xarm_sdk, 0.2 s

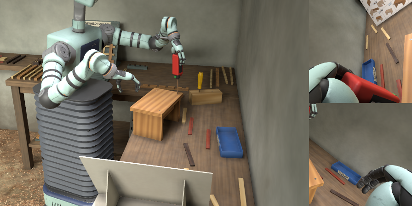R 514 -352 333, 1 37 -93, 91 39 16, 53, tips 13 7 105, 18 72 106, 4 72 105. L 582 82 337, 7 8 -99, -77 64 0, 34, tips 24 -16 104, 16 -64 105, 3 -60 104. Base. Camera 1138 -1584 893, -35 84 -41, 92 39 2
right.set_servo_cartesian([514.0, -351.9, 333.4, 170.2, -19.3, 116.3])
right.set_gripper_position(556)
right.move_thumb(12.7, 6.8, 104.7)
right.move_index(17.8, 72.1, 105.8)
right.move_middle(3.6, 72.1, 105.2)
left.set_servo_cartesian([582.2, 81.7, 336.8, -180.0, 6.0, -129.7])
left.set_gripper_position(354)
left.move_thumb(23.6, -15.9, 104.2)
left.move_index(15.6, -63.8, 105.2)
left.move_middle(2.9, -60.3, 104.4)
base.move(0.0, 0.0, 0.0)

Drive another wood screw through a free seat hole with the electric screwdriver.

right.set_servo_cartesian([514.5, -351.8, 332.6, 170.3, -19.3, 116.3])
right.set_gripper_position(559)
right.move_thumb(12.4, 6.5, 104.5)
right.move_middle(3.9, 72.8, 105.4)
left.set_servo_cartesian([583.1, 81.9, 333.7, -180.0, 5.9, -129.8])
left.set_gripper_position(191)
left.move_thumb(21.5, -47.9, 93.2)
left.move_index(16.1, -41.4, 99.1)
left.move_middle(3.7, -50.4, 101.2)
